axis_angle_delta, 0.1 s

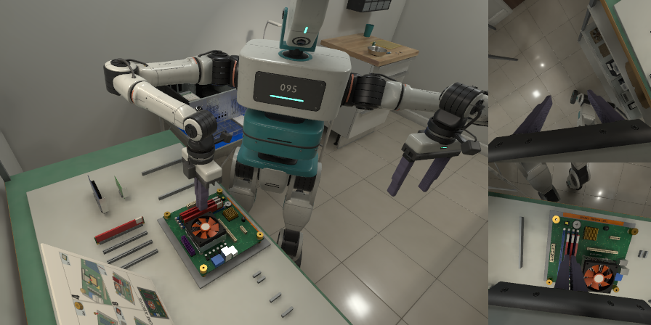R 416 -177 85, 4 0 -100, 65 76 3, 3. L 299 368 199, 0 0 -100, 45 -89 0, 90. Base. Camera 950 28 703, -77 -13 -63, -23 97 7

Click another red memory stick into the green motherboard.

right position: -0.1 0.1 -0.1; rotation: 0.82 0.57 0.00 0.5; gripper: 0.0
left position: 0.0 0.0 0.0
base: 0.0 0.0 0.0
